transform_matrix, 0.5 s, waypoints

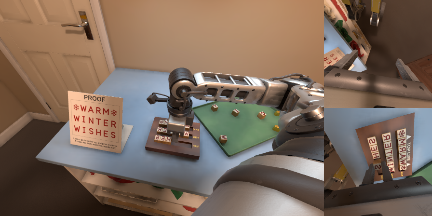R 313 -269 68, 0 0 -100, 66 -75 0, 21. L 283 189 277, 0 0 -100, 0 100 0, 110. Base. Head -37 43. Camera 106 -50 474, 58 -44 -68, -61 -79 0
right matrix: 0.753 0.658 0.001 0.313 0.658 -0.753 0.002 -0.269 0.002 -0.001 -1.000 0.068; gripper: 0.021
left matrix: -1.000 0.000 -0.001 0.283 0.000 1.000 -0.001 0.189 0.001 -0.001 -1.000 0.277; gripper: 0.110
base: 0.000 0.000 0.000
head: -0.653 0.751

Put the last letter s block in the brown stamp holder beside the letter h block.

right matrix: 0.753 0.658 0.001 0.312 0.658 -0.753 0.002 -0.268 0.002 -0.001 -1.000 0.051; gripper: 0.012
